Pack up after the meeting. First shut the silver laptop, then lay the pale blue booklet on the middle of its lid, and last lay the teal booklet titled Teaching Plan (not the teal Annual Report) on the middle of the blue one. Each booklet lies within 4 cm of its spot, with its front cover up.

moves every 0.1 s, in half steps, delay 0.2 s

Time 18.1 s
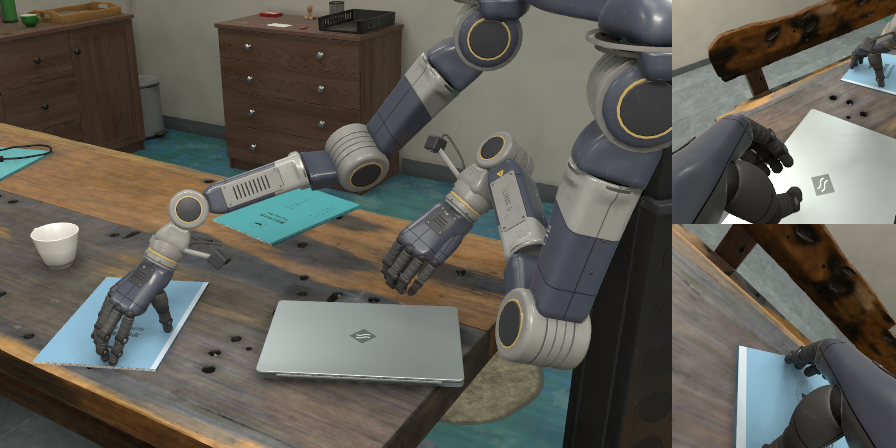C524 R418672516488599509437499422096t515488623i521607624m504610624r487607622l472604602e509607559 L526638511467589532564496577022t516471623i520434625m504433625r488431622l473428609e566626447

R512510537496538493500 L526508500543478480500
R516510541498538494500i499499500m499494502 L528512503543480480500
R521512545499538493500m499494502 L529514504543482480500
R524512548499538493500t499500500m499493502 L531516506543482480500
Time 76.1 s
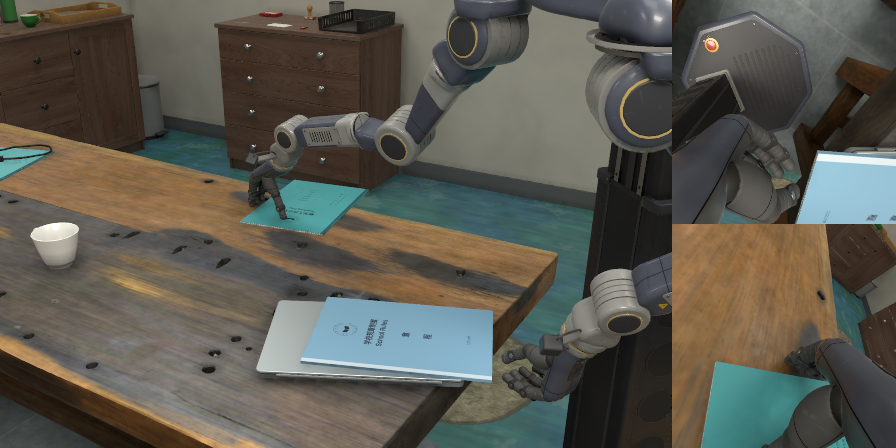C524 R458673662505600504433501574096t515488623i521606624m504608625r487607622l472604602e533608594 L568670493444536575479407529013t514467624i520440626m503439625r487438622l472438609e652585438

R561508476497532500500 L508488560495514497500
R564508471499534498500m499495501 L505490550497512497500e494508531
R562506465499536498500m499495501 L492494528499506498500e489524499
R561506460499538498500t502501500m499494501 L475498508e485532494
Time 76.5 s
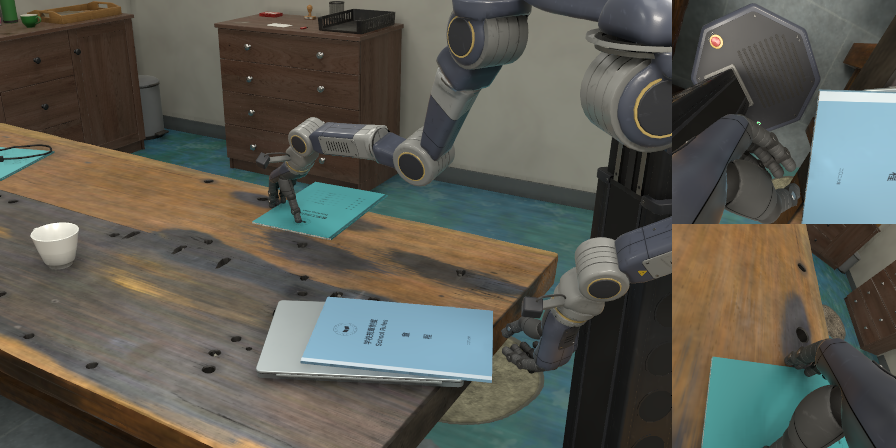C524 R470673658504600502448501585096t514487623i521606624m505609624r487607622l472604602e542616587 L570668507454541578479409536013t514467624i521440626m503439625r487438622l472437609e653584454

R556508454499538498500 L466500502e480534504
R552508450497538497500t502502501m499494502 L461500503
R547508441497538497500t502503501 L458500503
R542508432497538500500t502504501m498494502 L460500502
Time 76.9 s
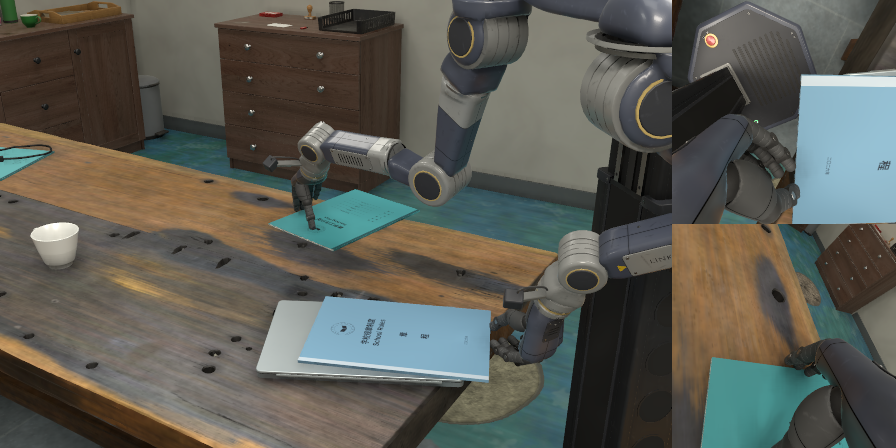C524 R481673649504600501473500596096t514486622i521606624m505608624r487607622l472604602e548622577 L565667510455542579480409537013t514467624i521440626m503439625r487438622l472437609e650590454

R533508421497536500500m498493502 L463498502
R526508412497534497500t502503501 L470498501i499499500
R515508408497532497500t502504501m499491502 L482500500
R505508405496528498500 L497500500
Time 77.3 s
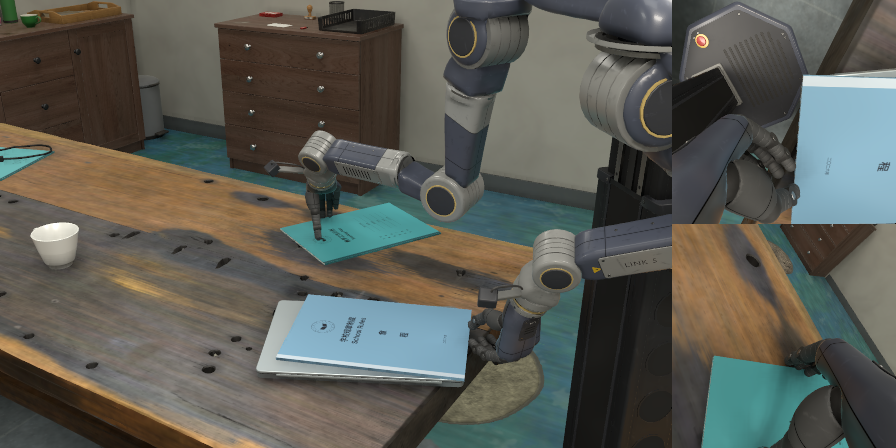C524 R489673632504600500502500600096t515488622i521606624m504609625r487607622l472604602e554627564 L556667511455542579480409536013t514467624i521440626m503439625r487438622l472437609e644598458

R497508404496524498500m500490501e507502489 L512494498
R490506410496522498500 L526486497500502500500
R489494426497516500500m500489501 L549480496503506500500i501500500e529464469
R486478445497510500500 L566476495504512502500e534456446
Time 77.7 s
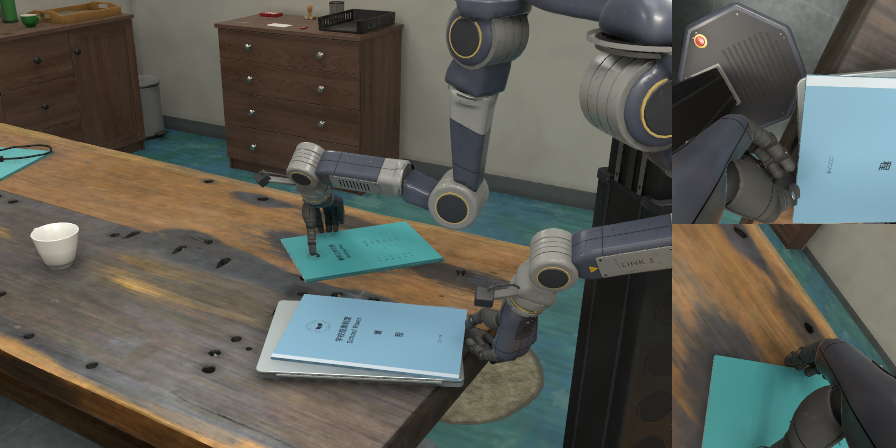C524 R489673616504600499519501598096t515489623i521606624m503609625r487607622l472604602e555627561 L557666511455542579480409536013t514467624i520439625m503439625r487438622l472437609e645598458

R488456473497498500500t501501500 L565480493508522504500
R494442492500482500500t499497500m501505500 L557490494511528504500
R497460487500464500500m501507500 L553496498514532504500
R497486471499452498500m501506499 L550498498514532504500
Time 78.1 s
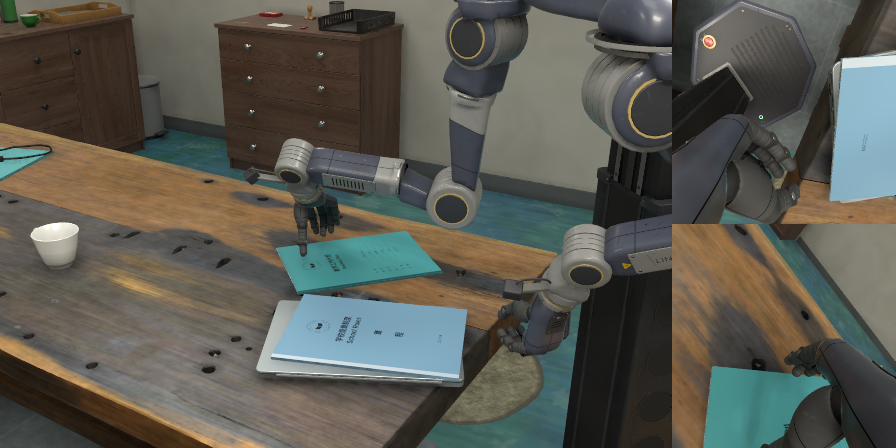C524 R486666606504600497521502598096t517491623i521606624m503598626r487607622l472604602e553627561 L570662510465537586486407535013t514467624i521439625m503439625r487438622l472437609e650590447

R499498464500446500500m500503499 L544498497513532503500
R499502462500446500500 L542498497513530503500
R499502462500446500500 L533498499510522502500
R498500463501446502500 L523498499504514502500
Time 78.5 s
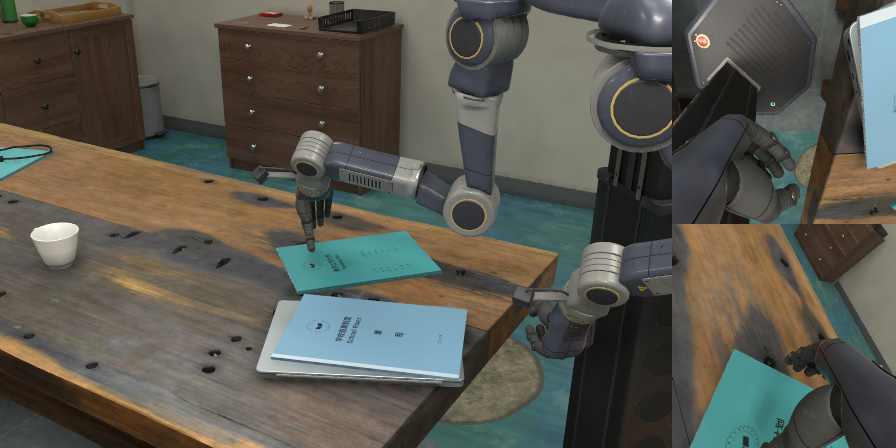C524 R485663600505600499484502599096t515488623i521606624m504606625r487607622l472604602e560628555 L581661510487528595496404527013t514467624i521439625m503439625r487438622l472437609e647591428

R499502464501446502500 L511500501501508502500
R499502464500446500500
R498500463500446500500
R499500462500444500500
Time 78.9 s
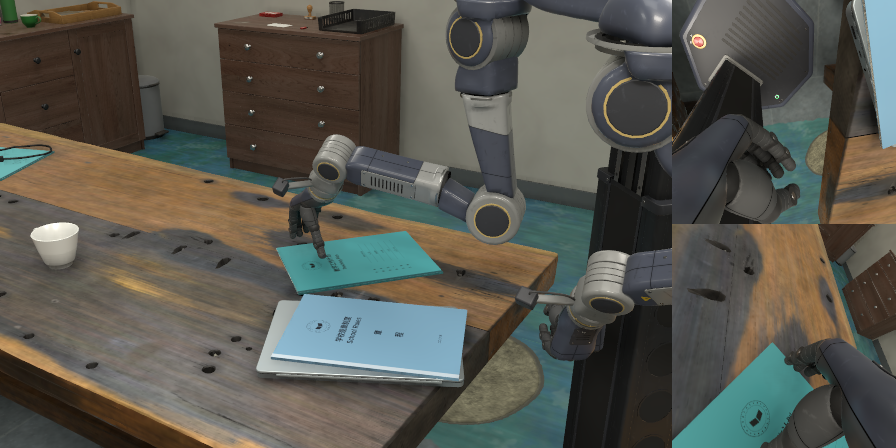C524 R485664592505600502445501583096t515488623i521606624m504606625r487607622l472604602e569628545 L586661510496524597499403524013t514467624i521439625m503439625r487438622l472437609e643592420

R499502462500444500500
R498502463500446500500
R499502464500446500500
R499502464500448500500
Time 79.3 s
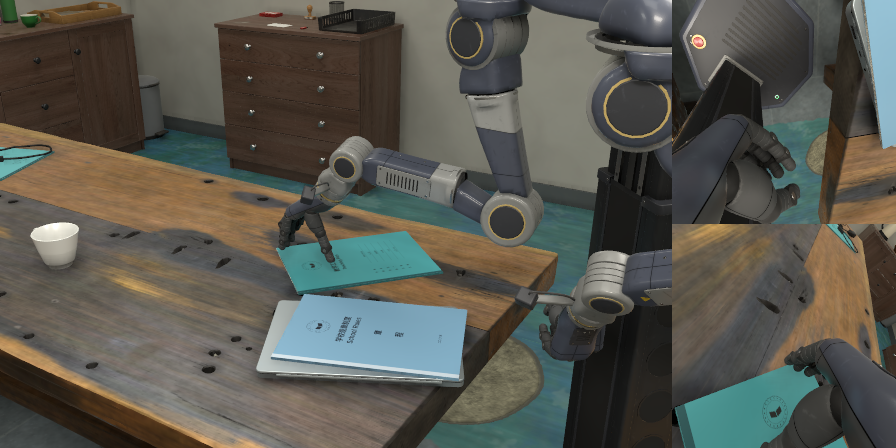C524 R484664584504600504415502553096t515488623i521606624m504606625r487607622l472604602e574626539 L586661510496524597499403524013t514467624i521439625m503439625r487438622l472437609e643592420

R500500472500458500500
R499500480500470500500
R500500490500484500500
hold
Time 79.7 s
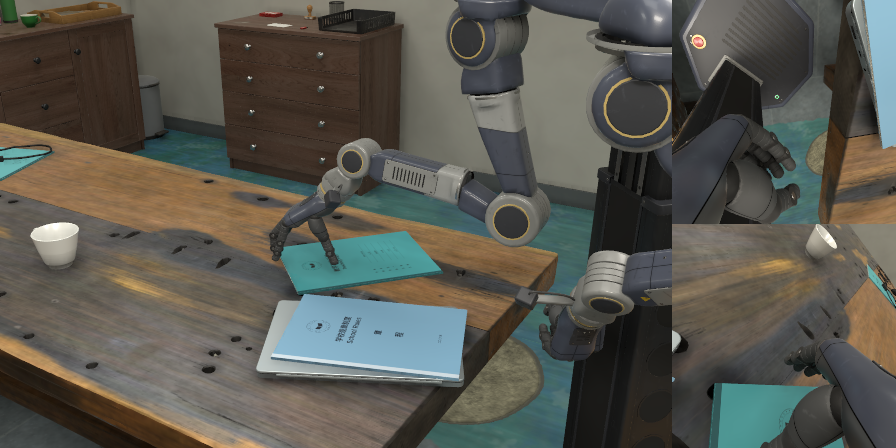C524 R484664576503600505402502519096t515488623i521606624m504606625r487607622l472604602e576625537 L586661510496524597499403524013t514467624i521439625m503439625r487438622l472437609e643592420

R500500500
hold
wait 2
R501510502e496500493 Lt501508500i500492500m501492500r500492500l500492500
R501522502e498498491
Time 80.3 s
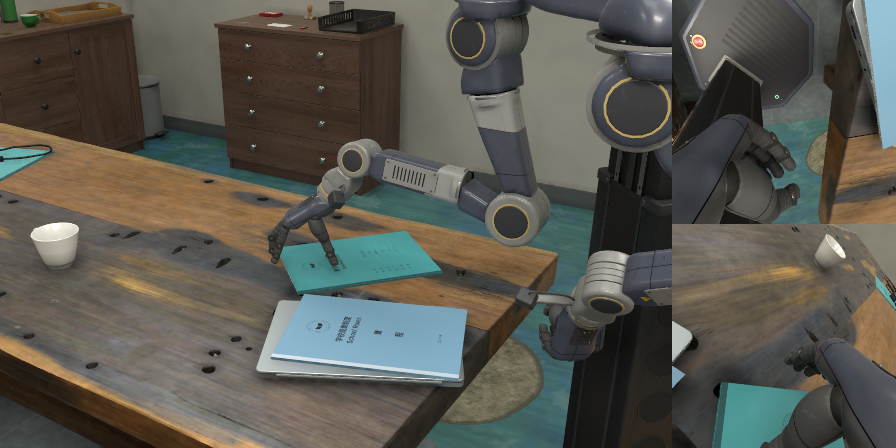C524 R484664576503600505401502517096t515488623i521606624m504606625r487607622l472604602e576625537 L586661510496524597499403524013t514467624i521439625m503439625r487438622l472437609e643592420

R498534501498504501500
R498540501
R501536502500502500500
R501524502
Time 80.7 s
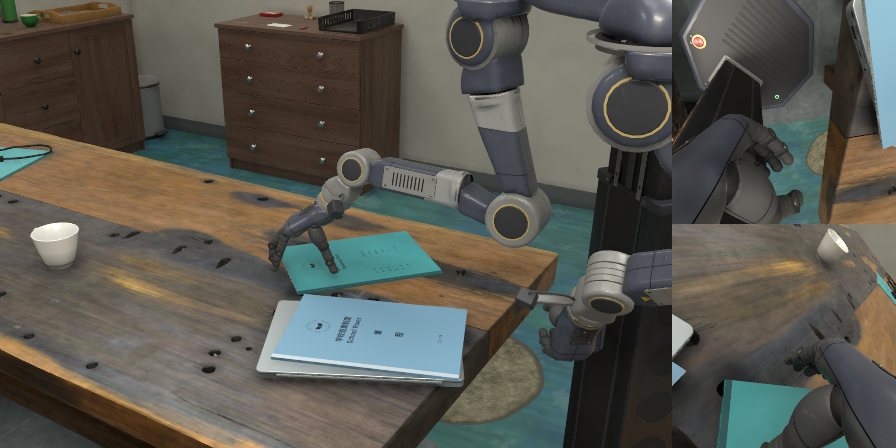C524 R483670576502600505402501518096t515488623i521606624m504606625r487607622l472604602e576625536 L586661510496524597499403524028t515475624i521432625m504431625r487431622l472429609e643592420

R507510502 Lt500500501
R515510503
R524508507
R533510512499502498500t499498499
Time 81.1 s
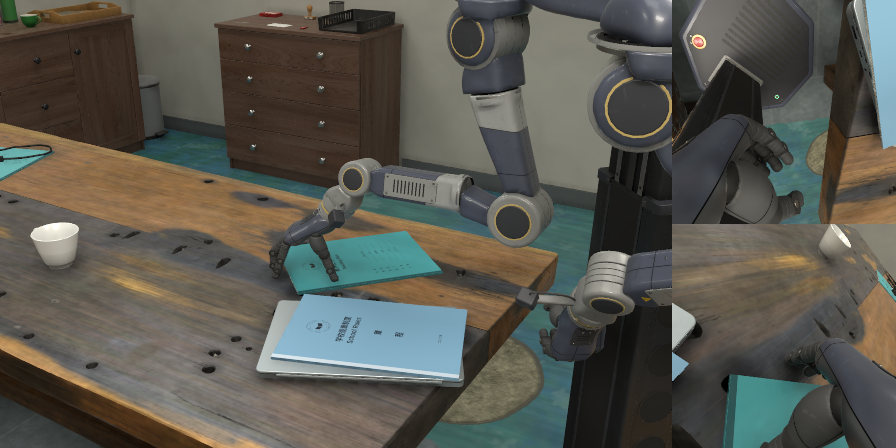C524 R484673577502600505402501519096t516489623i521606624m504607625r487607622l472604602e577625535 L586661510496524597499403524029t515475624i521431625m504431625r487431622l472429609e643592420

R542510525499510498500
R549510540500518500500t498498499m499498501
R556508552500524500500m499496502
R561508559499528498500t498500500m499495502
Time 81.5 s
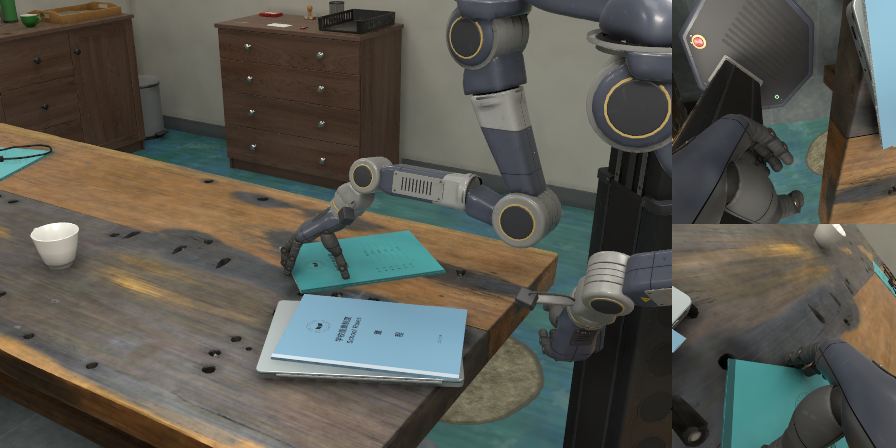C524 R491673581502600505403501524096t516488623i521606624m505610624r487607622l472604602e579624532 L586661510496524597499403524029t515475625i521431625m504431625r487431622l472429609e643592420

R567508559499532498500e496492470
R569508555500534497500m498493502
R569508549500534497500t500502501m498492502
R571508542499534498500t501503501
